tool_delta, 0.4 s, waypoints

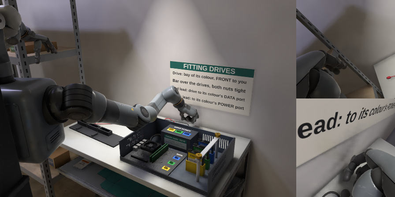R 216 599 1267, 1 95 32, 96 8 -26, 5, tips 18 31 108, 25 61 109, 6 44 75, -13 41 67. L -508 189 1189, 4 97 25, -35 25 -90, 96, tips 17 13 122, 29 -106 123, 6 -107 125, -18 -107 121. Base. Camera 636, -1 34 94, 100 3 0

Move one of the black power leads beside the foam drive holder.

R502500545499501503499t499500500i500500500m500500500r500500500 L500499501 B500500500
